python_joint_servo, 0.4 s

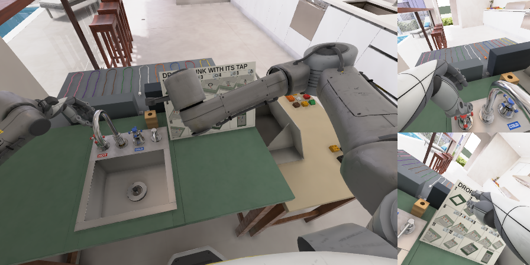R joints 77 44 -83 129 31 -98 109, 603 -53 1086, 21 -2 -98, 97 -12 21, 40, tips 30 105 101, 29 155 104, 5 165 110, -19 156 106. L joints 30 57 -29 109 54 -57 58, 681 294 1015, 3 -46 -89, -100 -8 0, 40, tips 14 -23 134, 25 -79 135, 7 -78 135, -11 -79 131. Torso joints 806. Base. Head -12 50. Camera 131 -14 1500, 63 -13 -77, -21 -98 0
right.servo_j([1.336, 0.760, -1.456, 2.250, 0.542, -1.702, 1.905])
right.gripper.move(0.040)
right.move_thumb(0.030, 0.105, 0.101)
right.move_index(0.029, 0.155, 0.104)
right.move_middle(0.005, 0.165, 0.110)
right.move_ring(-0.019, 0.156, 0.106)
left.servo_j([0.521, 1.003, -0.510, 1.906, 0.940, -0.999, 1.008])
left.gripper.move(0.040)
left.move_thumb(0.014, -0.023, 0.134)
left.move_index(0.025, -0.079, 0.135)
left.move_middle(0.007, -0.078, 0.135)
left.move_ring(-0.011, -0.079, 0.131)
torso.move(0.806)
base.move(0.000, 0.000, 0.000)
head.move(-0.210, 0.872)

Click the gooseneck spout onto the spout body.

right.servo_j([1.272, 0.994, -1.400, 2.336, 0.671, -1.648, 1.896])
right.gripper.move(0.039)
right.move_thumb(0.031, 0.105, 0.101)
right.move_index(0.029, 0.154, 0.105)
right.move_ring(-0.019, 0.156, 0.105)
left.servo_j([0.699, 0.969, -0.741, 1.911, 0.647, -1.317, 1.022])
left.gripper.move(0.039)
torso.move(0.805)
head.move(-0.212, 0.870)
